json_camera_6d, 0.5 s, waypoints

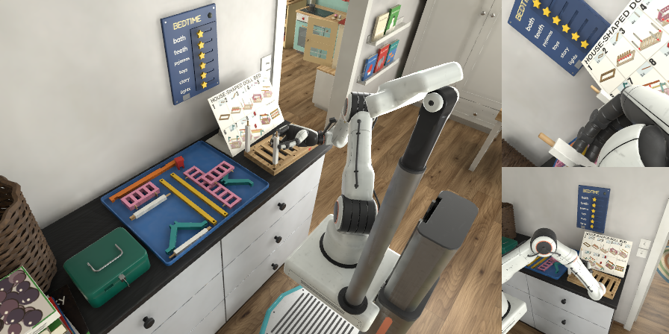R 119 -99 1490, -72 47 -50, -69 -51 51, 12, tips 21 51 176, 33 85 178, 9 84 178, -14 60 79, -31 59 72. Base. Camera 1086, 2 -75 -67
{"arm": {"position": [0.119, -0.099, 1.490], "rotation": [0.012, -0.717, -0.697, -0.690, -0.511, 0.513], "gripper": 0.012, "thumb": [0.021, 0.051, 0.176], "index": [0.033, 0.085, 0.178], "middle": [0.009, 0.084, 0.178], "ring": [-0.014, 0.060, 0.079], "little": [-0.031, 0.059, 0.072]}, "base": [0.000, 0.000, 0.000]}

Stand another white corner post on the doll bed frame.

{"arm": {"position": [0.117, -0.099, 1.490], "rotation": [0.012, -0.717, -0.697, -0.690, -0.511, 0.513], "gripper": 0.000, "thumb": [0.024, 0.078, 0.166], "index": [0.031, 0.070, 0.173], "middle": [0.008, 0.069, 0.171], "ring": [-0.014, 0.061, 0.079], "little": [-0.030, 0.059, 0.072]}, "base": [0.000, 0.000, 0.000]}
